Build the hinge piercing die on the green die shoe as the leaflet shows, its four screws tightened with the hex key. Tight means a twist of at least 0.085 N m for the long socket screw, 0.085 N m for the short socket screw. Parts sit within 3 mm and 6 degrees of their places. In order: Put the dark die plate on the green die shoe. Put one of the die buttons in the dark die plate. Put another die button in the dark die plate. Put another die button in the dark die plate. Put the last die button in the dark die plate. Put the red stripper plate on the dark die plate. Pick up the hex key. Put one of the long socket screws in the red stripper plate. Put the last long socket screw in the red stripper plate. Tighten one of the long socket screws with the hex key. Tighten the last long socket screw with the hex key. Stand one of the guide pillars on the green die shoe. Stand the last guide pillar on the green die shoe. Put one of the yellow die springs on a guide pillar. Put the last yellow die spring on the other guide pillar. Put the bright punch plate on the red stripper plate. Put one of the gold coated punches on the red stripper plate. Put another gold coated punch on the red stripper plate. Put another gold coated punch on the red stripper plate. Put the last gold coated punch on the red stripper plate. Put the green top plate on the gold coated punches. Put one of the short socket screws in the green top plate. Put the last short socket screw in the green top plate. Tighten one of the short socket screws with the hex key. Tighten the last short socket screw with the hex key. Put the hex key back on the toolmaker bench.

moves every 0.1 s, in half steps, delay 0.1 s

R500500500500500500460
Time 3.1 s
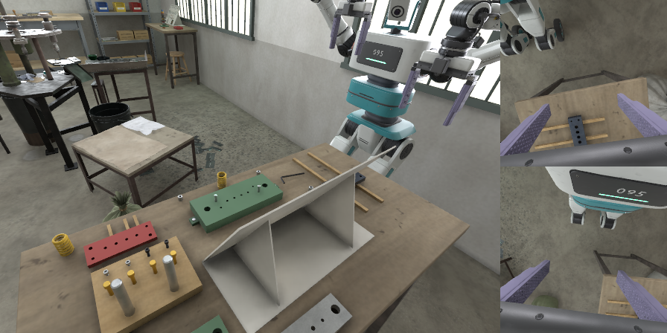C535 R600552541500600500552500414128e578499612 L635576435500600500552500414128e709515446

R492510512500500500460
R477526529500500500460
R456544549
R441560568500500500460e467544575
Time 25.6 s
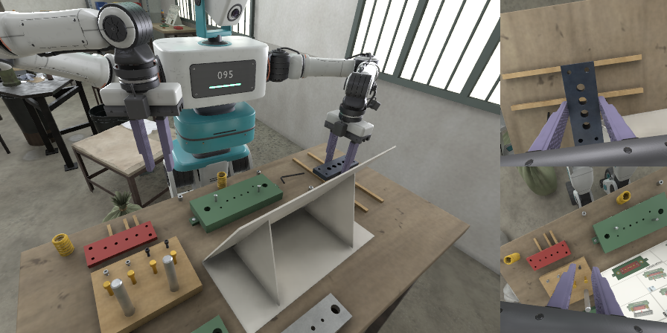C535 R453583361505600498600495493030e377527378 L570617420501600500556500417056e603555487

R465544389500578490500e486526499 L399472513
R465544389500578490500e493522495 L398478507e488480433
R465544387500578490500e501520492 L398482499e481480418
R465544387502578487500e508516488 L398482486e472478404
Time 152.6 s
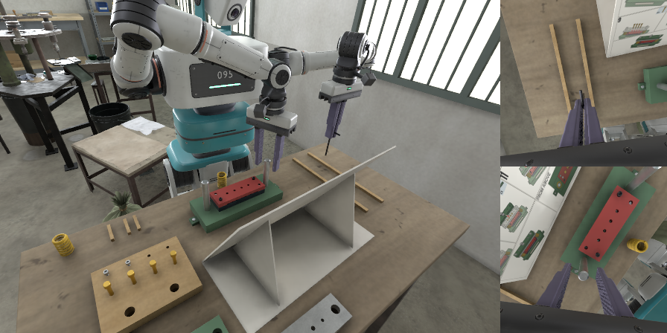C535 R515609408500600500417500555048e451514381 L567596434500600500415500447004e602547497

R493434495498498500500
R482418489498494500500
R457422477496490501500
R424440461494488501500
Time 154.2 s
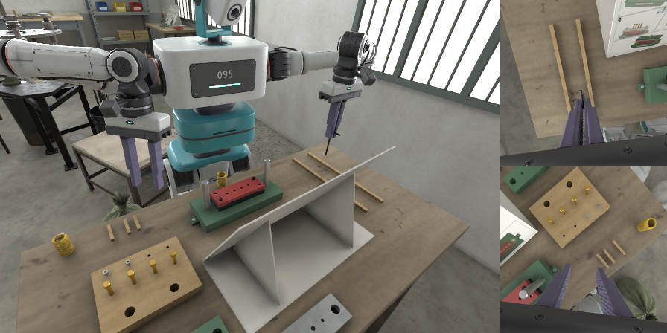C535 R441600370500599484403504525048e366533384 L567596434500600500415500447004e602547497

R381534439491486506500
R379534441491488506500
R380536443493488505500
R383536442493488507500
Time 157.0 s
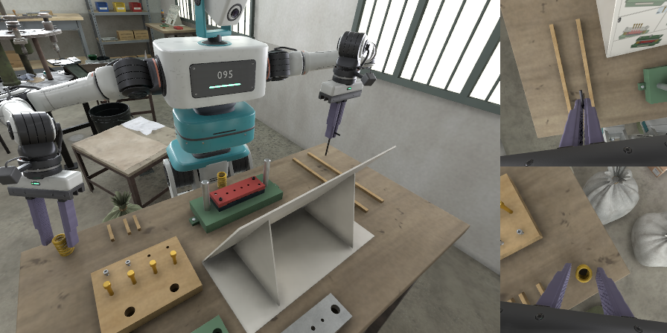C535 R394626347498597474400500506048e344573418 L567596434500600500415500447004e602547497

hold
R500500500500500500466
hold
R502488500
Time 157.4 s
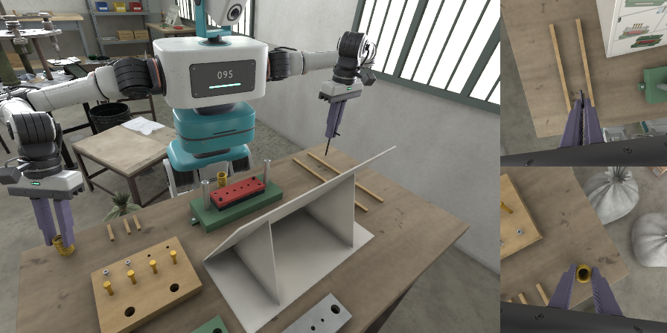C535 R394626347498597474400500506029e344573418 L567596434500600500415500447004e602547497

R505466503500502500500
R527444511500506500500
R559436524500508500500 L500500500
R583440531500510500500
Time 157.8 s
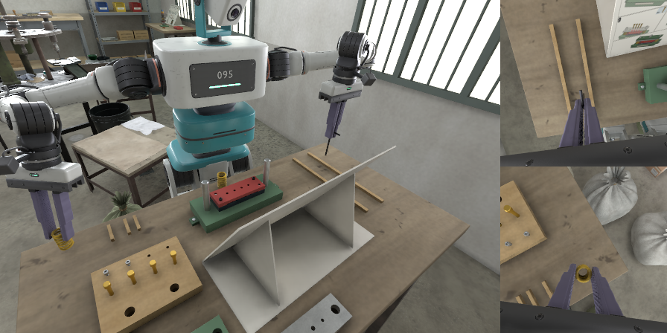C535 R395621347498597474400500507029e344571415 L567596434500600500415500447004e602547497

R599450539502512500500
R605458541502514500500
R608460543500514498500
R608462545502512498500e574396415
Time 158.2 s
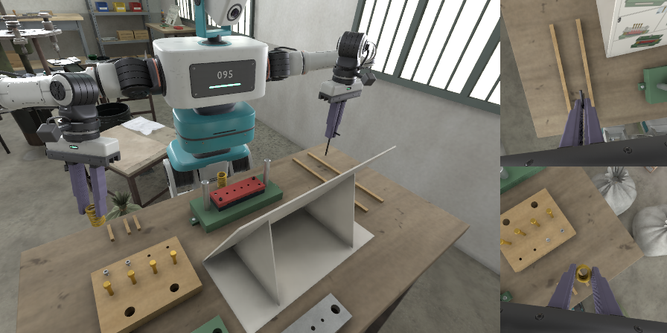C535 R414609355495597475401499516029e350556398 L567596434501600500415501447004e602547497

R608462543502512498500e592386424
R607462541500512498500
R610462543502512498500
R610462543502512498500
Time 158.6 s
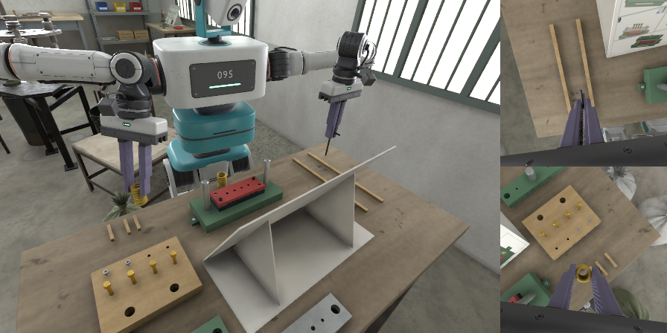C535 R440599366492596474404499526029e370532381 L567596434501600500415501447004e602547497

R610462543502514498500e626420477
R603464542500512498500
R594472535500510498500
R570490526502508498500
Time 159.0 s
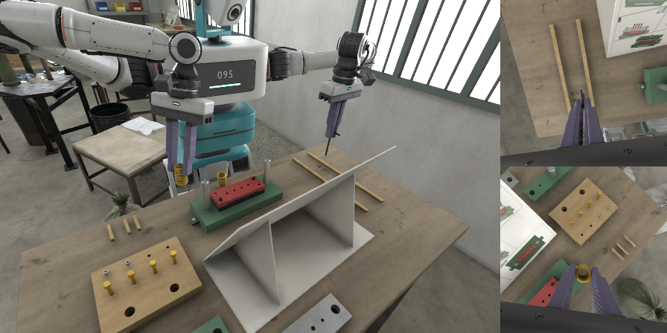C535 R460592374490596476406499535029e397515375 L567596434501600500415501447004e602547497

R541512515
R517518505500502498500
R506510501
R502502500
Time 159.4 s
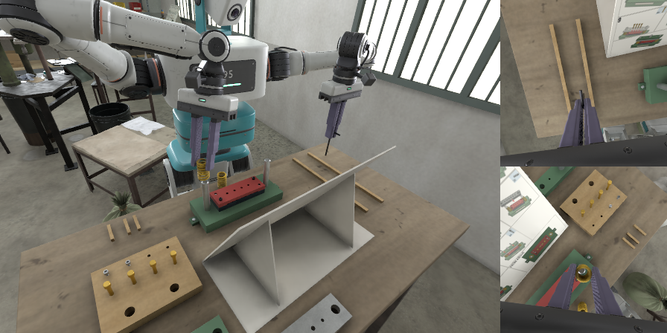C535 R473592379489597476408499539029e410512374 L567596434500600500415500447004e602547497

hold
hold
R500504500
R502508500
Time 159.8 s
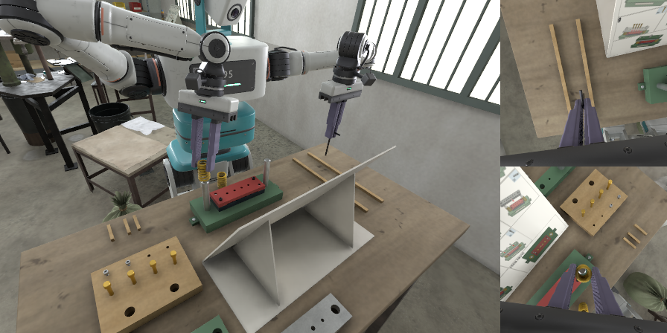C535 R473592379489596476408500540029e410512374 L567596434500600500415500447004e602547497

R502516500
R500522500
R498516500
hold
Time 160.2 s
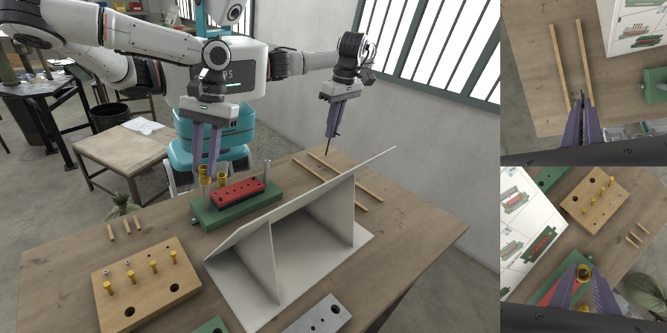C535 R473596379489596476408500540029e411513373 L567596434500600500415500447004e602547497

R500500500
hold
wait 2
R500520500
R500540500
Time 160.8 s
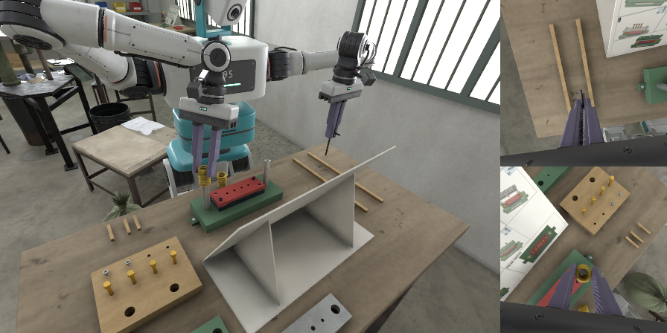C535 R473597379490596476408500540029e411514373 L567596434500600500415500447004e602547497

R500552500
R500558500
R500560500e518520488
R500558500e518518488
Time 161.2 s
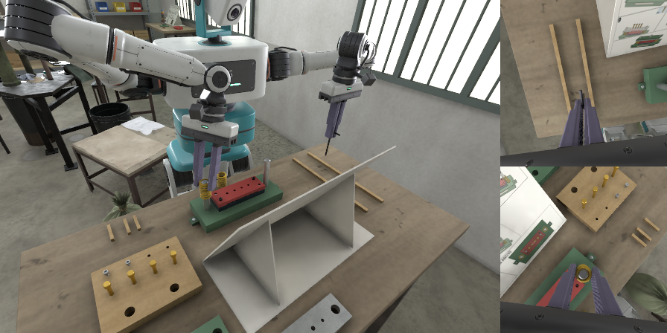C535 R473609379489596476408500540029e414518370 L567596434500600500415500447004e602547497

R500548500
R500534500
R500518500
hold
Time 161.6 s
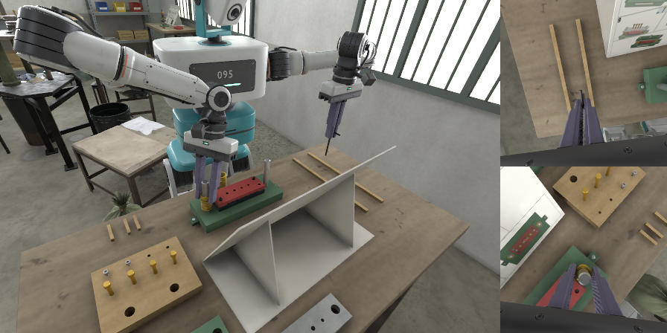C535 R473618379489596476408500540029e418522367 L567596434500600500415500447004e602547497

hold
R500502500500500500519
hold
hold
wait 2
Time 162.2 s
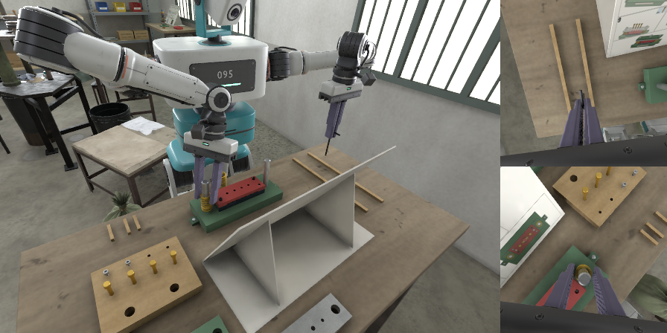C535 R473619379490596476408500540046e418522367 L567596434500600500415500447004e602547497

hold
R500484500
R500458500
R501440508504500499500
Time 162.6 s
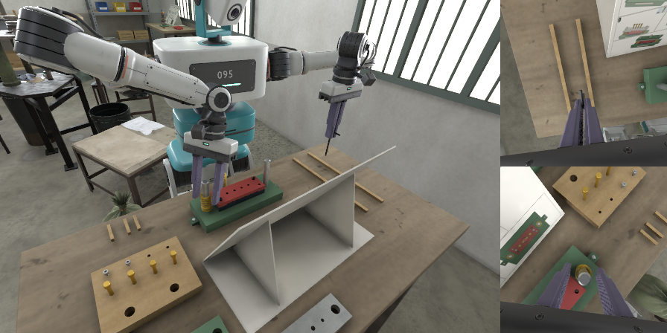C535 R473618379489596476408500540048e418522368 L567596434500600500415500447004e602547497

R507434525509500496500
R512454553515500493500
R520496584517500493500
R523534603519500492500e544502498
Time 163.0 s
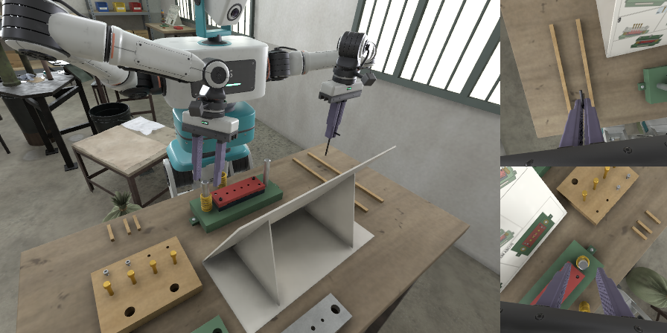C535 R475605385492598482408500539048e413517370 L567596434500600500415500447004e602547497

R527556611521500492500
R523556600519500492500
R516544574515500493500
R510526545509500494500
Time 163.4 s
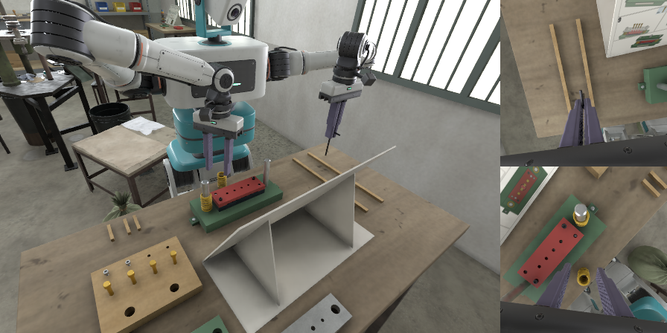C535 R480615407498600495408500539048e425520369 L567596434500600500415500447004e602547497

R504512520506500497500
hold
hold
hold
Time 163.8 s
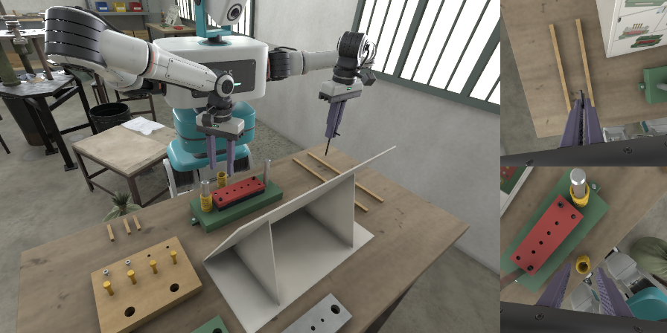C535 R481618413500600500408500539048e428522368 L567596434500600500415500447004e602547497

R502516498
R501532496
R499538496
R500532498
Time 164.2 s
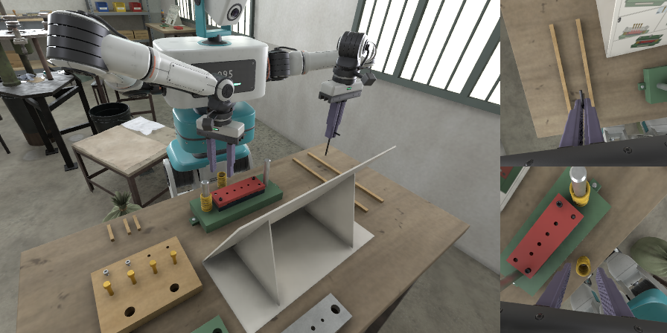C535 R481622413500600500408500539048e429524368 L567596434500600500415500447004e602547497

R500520500
hold
hold
hold
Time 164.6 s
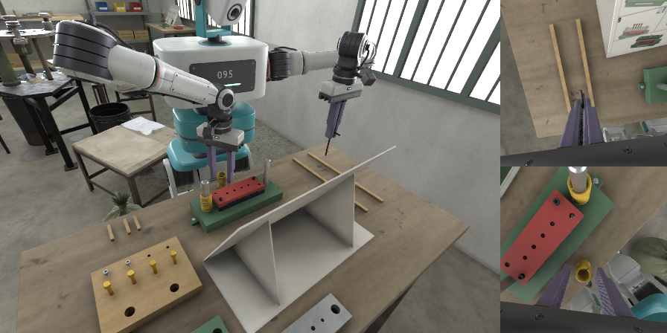C535 R481626413500600500408500539048e431526367 L567596434500600500415500447004e602547497

R500500500500500500460
R500500500500500500460
R500500500500500500460
hold
R500500500500500500468
hold
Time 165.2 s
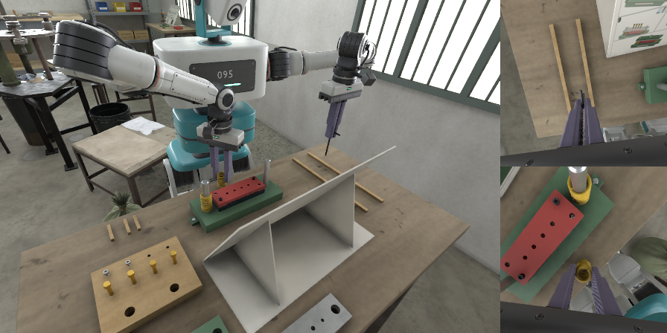C535 R481626413500600500408500539029e431526367 L567596434500600500415500447004e602547497

R500486500
R500462500
R508434499
R518408497
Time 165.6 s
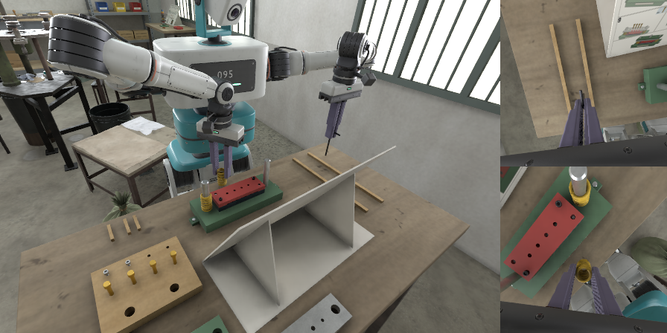C535 R481621413500600500408500539029e429524367 L567596434500600500415500447004e602547497

R535398493
R557402491
R579416489
R597434486
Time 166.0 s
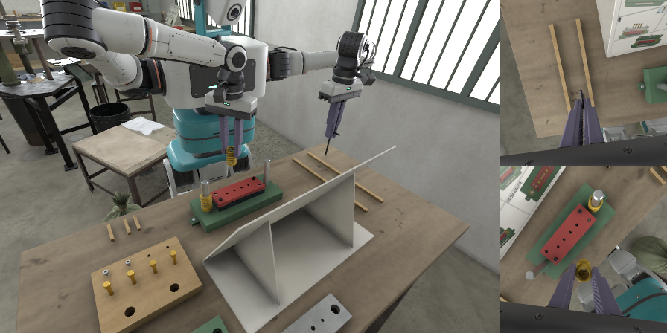C535 R491599411500600500408500539029e428516371 L567596434501600500415501447004e602547497

R603454483
R593468485
R569488489
R539510493
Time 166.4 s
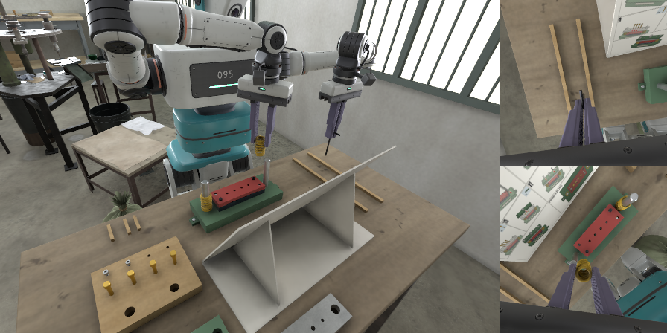C535 R511590408499600501408499539029e442515376 L567596434501600500415501447004e602547497

R517520495
hold
hold
hold
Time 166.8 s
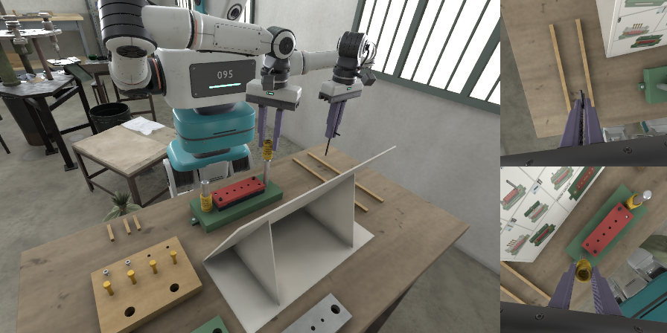C535 R515593408500600500408500539029e447516377 L567596434500600500415500447004e602547497

R500504500
R502510500
R502518500
R500522500
R498516502
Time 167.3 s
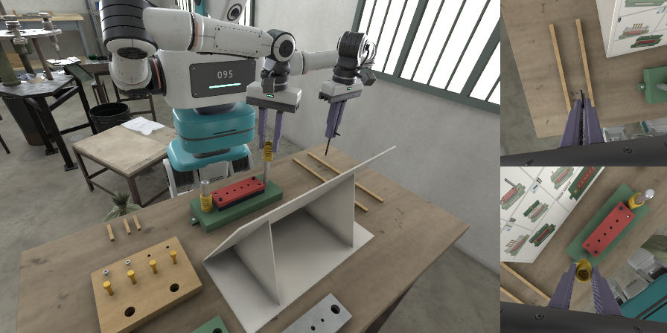C535 R515595407500600500408500539029e447517377 L567596434500600500415500447004e602547497

hold
R500500500
hold
R500502500
R500520500
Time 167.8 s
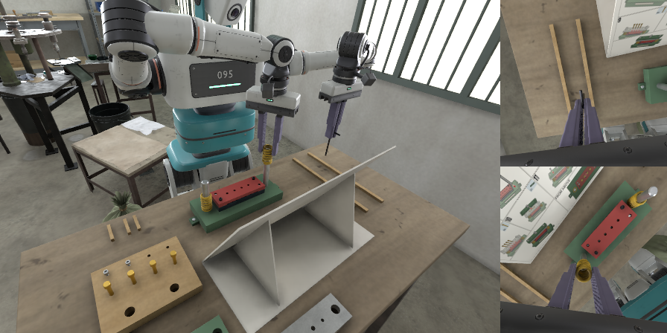C535 R515597408500600500408500539029e447518377 L567596434500600500415500447004e602547497

R500540500
R500552500
R500556500
R500558500
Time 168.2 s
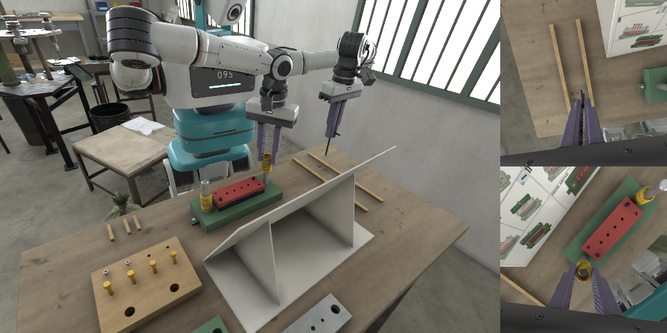C535 R515606408500600500408500539029e449521376 L567596434500600500415500447004e602547497

R500558500
R500550500
R500536500
R500518500
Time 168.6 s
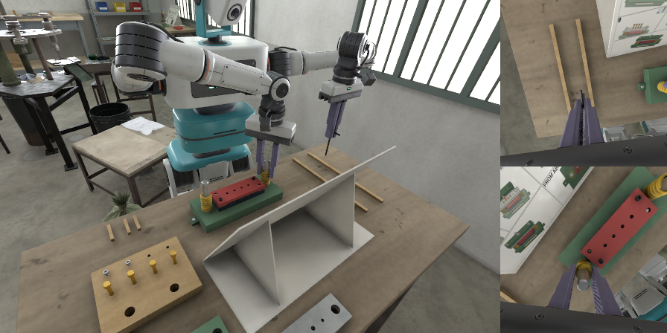C535 R515617408500600500408500539029e452526374 L567596434500600500415500447004e602547497

hold
hold
R500502500500500500519
hold
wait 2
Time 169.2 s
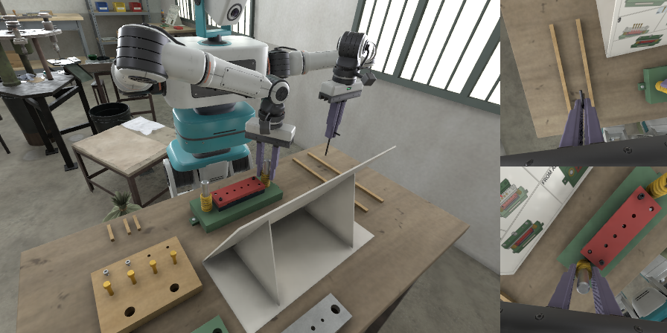C535 R515619408500600500408500539033e452527374 L567596434500600500415500447004e602547497

hold
hold
R500486500
R500462500
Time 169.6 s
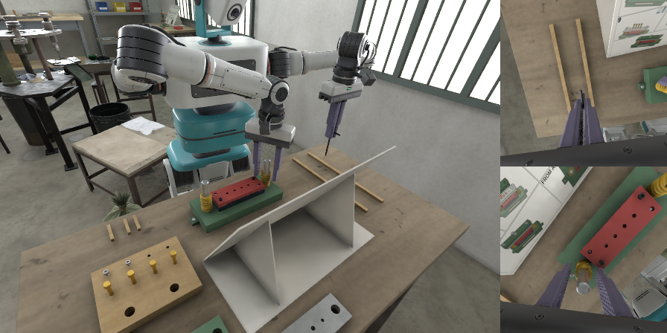C535 R515619408500600500408500539048e452527374 L567596434500600500415500447004e602547497

R495448487 L492500487
R487448464 L477500466
R481460430 L458500437
R479470398 L441500411
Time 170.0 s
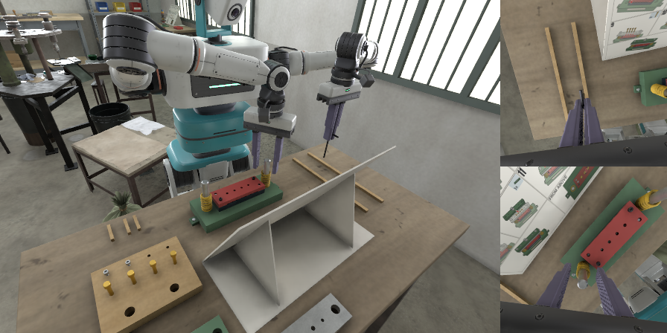C535 R514610404500600500408500539048e448523373 L565596430500600500415500447004e602546493

R474476383 L432500399e475472376
R460476383 L430500397e464472381
R433476405 L441498411e464482403
R405476436 L455500435e469490433
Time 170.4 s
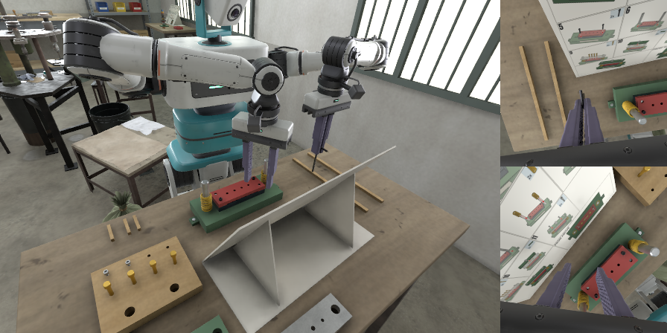C535 R506603378500600501408500539048e434525368 L549596407501600501415501447004e597540466

R389476460e386490499 L472500460
R385478471 L489498484
R402482474
R430486474
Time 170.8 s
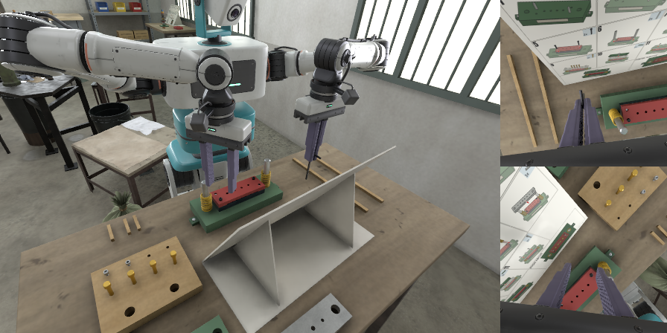C535 R485598369501600500408501539048e410524367 L544596400501600500415501447004e592539456

R462490481
R486496490
hold
R500500500
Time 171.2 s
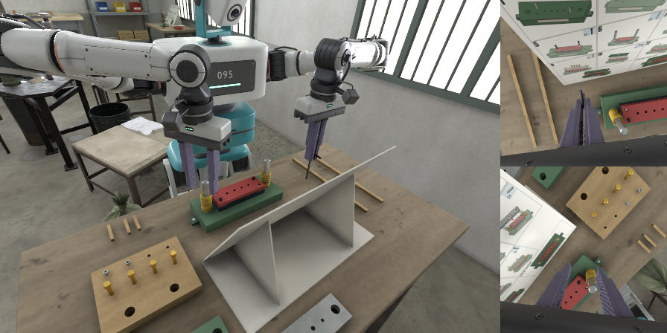C535 R475596365501600500408500539048e399526368 L544596400500600500415500447004e592539456

hold
B500500503
B500500512
B500500524
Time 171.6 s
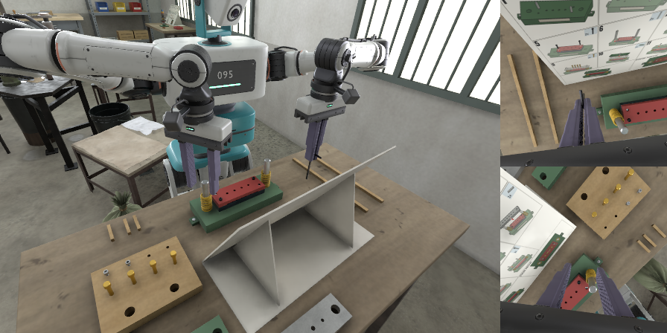C535 R476596365500600500408500539048e400526368 L545596400501600500416501447004e592539457

R502500502 B500500537
L502500502 B500500549
R502500500 L502500502500498502500 B500500558
R502500500 B500500565
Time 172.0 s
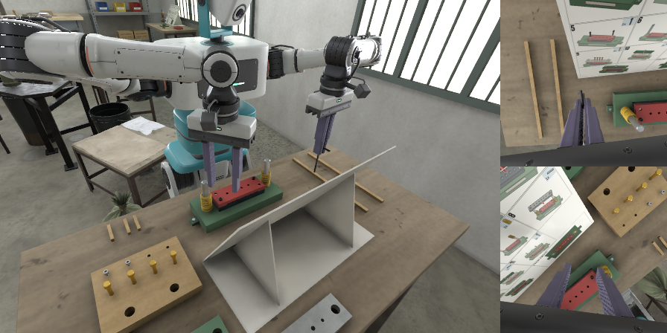C535 R489596367500600500404500527048e412526362 L554596411500600500423501436004e594539470

B500500571
B500500574
B500500575
B500500574
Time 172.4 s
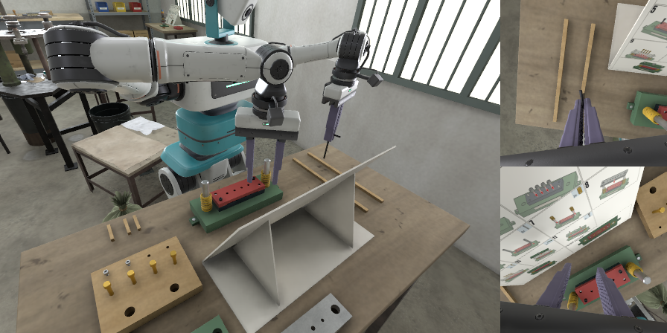C535 R513596375500600500400500505048e437526353 L566596432500600500439500421004e592539498

B500500570
B500500564
B500500557
B500500547
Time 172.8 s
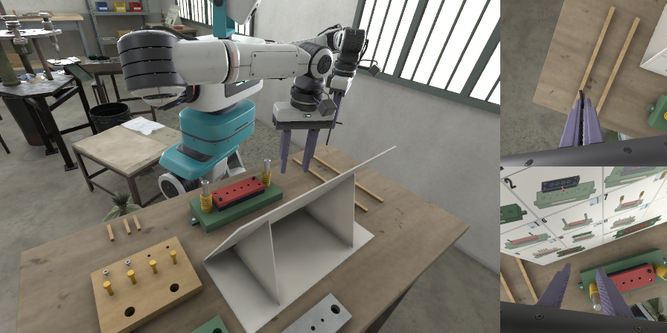C535 R532596387500600500401500484048e464525349 L572596453500600500457500410004e584539525

B500500535
B500500523
L500500498 B500500511
R498500498
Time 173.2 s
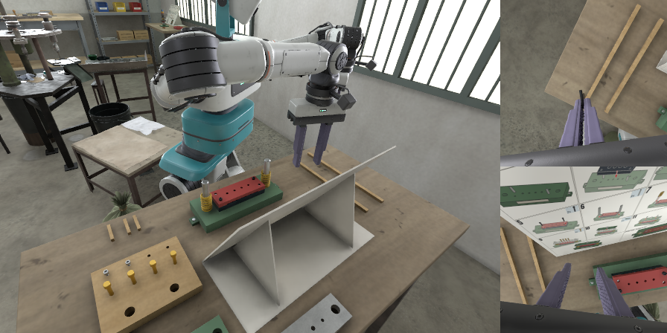C535 R541596394500600500403500475048e479525350 L574596464500600500466500406004e578539538

L500500498
hold
hold
R502474498502490498528
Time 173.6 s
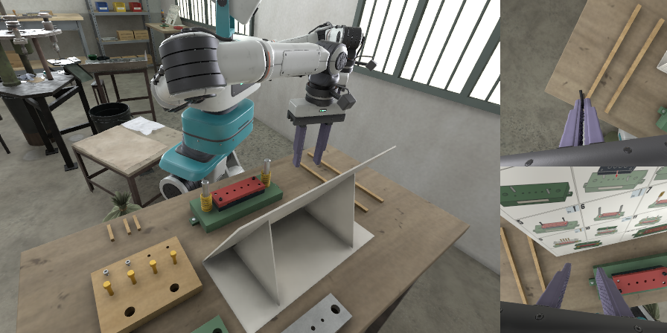C535 R540596394500600500403500475048e479526350 L574596463500600500466500406004e577539538

R503444493503480495500
R507418480503472493500
R510404464502464491500
R515406438504458491500
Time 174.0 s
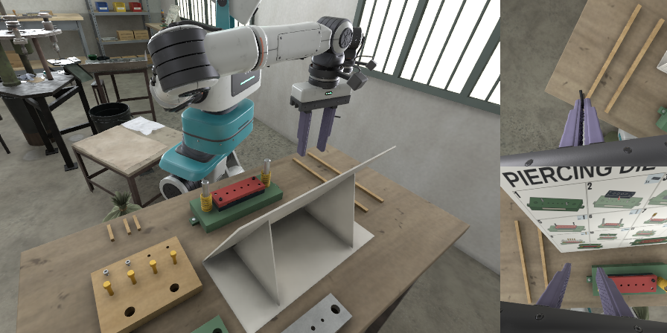C535 R541585392503600502407504462048e476524350 L574596463500600500466500406004e577539538

R517418417504458491500
R518434399502458489500
R516450389500458488500
R515466383500458488500e484510491
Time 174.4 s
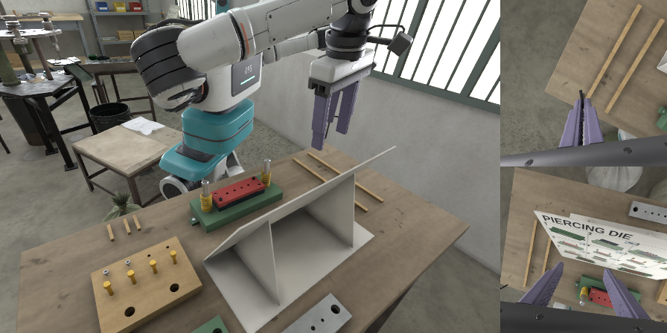C535 R545566371510599508427513433076e471524348 L574596464500600500466500406004e577539538

R512478380499458486500e488510492
R508488377497458486500
R499498376497458486500
R492512379495456485500
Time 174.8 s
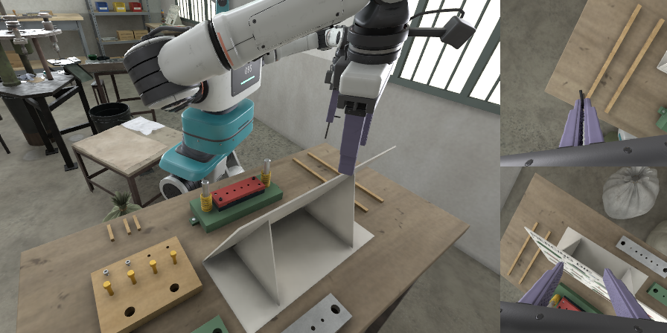C535 R547561348516598512450519416076e469527346 L574596464500600500466500406004e577539538

R484526381495456485500
R475542389495458485500
R470558402493460483500
R462576418493460483500
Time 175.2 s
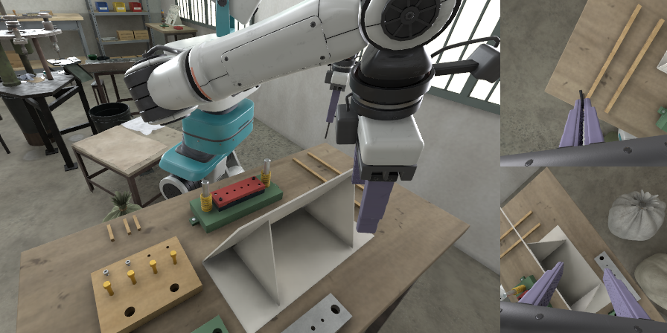C535 R544566323522596517482522404076e468532344 L574596464500600500466500406004e577539538

R459590430493460483500
R460602447493460483500
R462608460493460483500
R464612472492460481500
